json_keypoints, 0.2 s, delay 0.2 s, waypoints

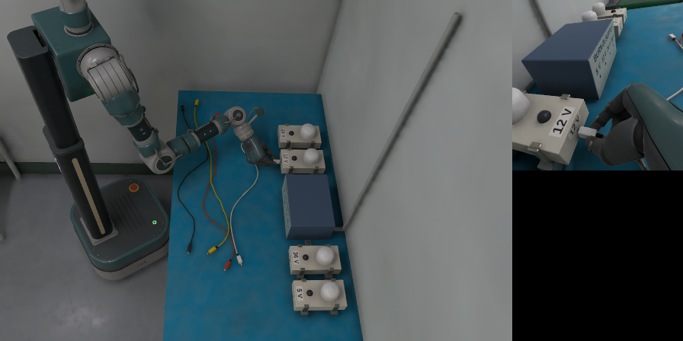R 532 -391 799, 62 -38 -68, -53 -85 -1, 0, tips 15 36 124, 16 57 126, 7 44 64, -10 40 57, -21 40 52. Base. Camera -192 -1138 2224, 37 43 -82, 83 -55 9
{"arm": {"points": [457.7, -345.4, 881.0, 537.5, -382.7, 798.9, 527.0, -399.7, 798.8], "thumb": [15.0, 35.9, 124.1], "index": [15.9, 56.6, 125.7], "middle": [6.6, 44.0, 64.3], "ring": [-9.6, 40.5, 57.1], "little": [-21.5, 40.5, 51.7]}, "base": [0.0, 0.0, 0.000]}

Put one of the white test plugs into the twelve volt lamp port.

{"arm": {"points": [463.7, -347.1, 880.6, 543.7, -384.1, 798.5, 533.1, -401.2, 798.4], "thumb": [18.9, 67.9, 108.6], "index": [22.8, 24.2, 107.9], "middle": [6.6, 45.0, 62.3], "ring": [-10.6, 42.5, 56.1], "little": [-21.1, 40.6, 51.4]}, "base": [0.2, 0.0, 0.000]}
